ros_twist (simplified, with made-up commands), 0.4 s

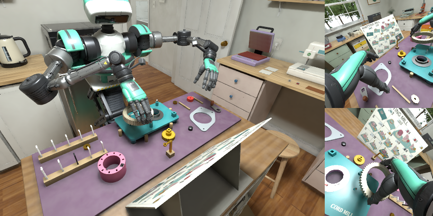R 518 -102 146, -1 0 -100, 99 10 -1, 96, tips 15 -20 119, 22 113 121, 4 112 123, -12 108 121, -27 101 104. L 521 252 178, 0 -47 -88, -88 41 -22, 96, tips 15 12 123, 21 -106 124, 4 -106 125, -13 -107 122, -28 -104 102. Base. Camera 1005 -380 558, -64 52 -57, 61 79 4

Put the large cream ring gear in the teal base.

right_twist: {linear: {x: -0.089, y: 0.193, z: -0.043}, angular: {x: 0.00, y: -0.01, z: 0.02}}
right_gripper: {position: 0.096}
right_thumb: {thumb_x: 0.000, thumb_y: 0.000, thumb_z: 0.000}
right_index: {index_x: 0.000, index_y: 0.000, index_z: 0.000}
right_middle: {middle_x: 0.000, middle_y: 0.000, middle_z: 0.000}
right_ring: {ring_x: 0.001, ring_y: -0.006, ring_z: 0.003}
right_little: {little_x: 0.000, little_y: 0.000, little_z: 0.000}
left_twist: {linear: {x: 0.000, y: 0.000, z: 0.000}, angular: {x: 0.00, y: 0.00, z: 0.00}}
left_gripper: {position: 0.096}
left_thumb: {thumb_x: 0.000, thumb_y: 0.000, thumb_z: 0.000}
left_index: {index_x: 0.000, index_y: 0.000, index_z: 0.000}
left_middle: {middle_x: 0.000, middle_y: 0.000, middle_z: 0.000}
left_ring: {ring_x: 0.000, ring_y: 0.000, ring_z: 0.000}
left_little: {little_x: 0.000, little_y: 0.000, little_z: 0.000}
cmd_vel: {linear: {x: 0.000, y: 0.000}, angular: {z: 0.000}}
